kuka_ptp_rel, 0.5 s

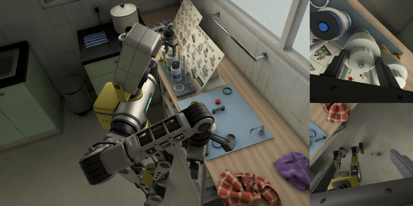R joints -16 138 44 92 -42 102 -147, 368 -270 479, 0 0 -100, 0 -100 0, 110. L joints 87 136 -88 96 -88 89 -162, 54 644 194, 0 0 -100, -85 52 0, 58. Torso joints 445. Base. Camera 412 -639 1158, -26 63 -74, 96 26 -12

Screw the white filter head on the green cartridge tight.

R: PTP_REL {A1 0.01, A2 -0.14, A3 -0.06, A4 0.33, A5 -0.08, A6 -0.21, A7 0.12}
L: PTP_REL {A1 0.52, A2 0.04, A3 -0.25, A4 0.13, A5 -0.48, A6 0.08, A7 50.60}
SET_torso({t1 1.5})
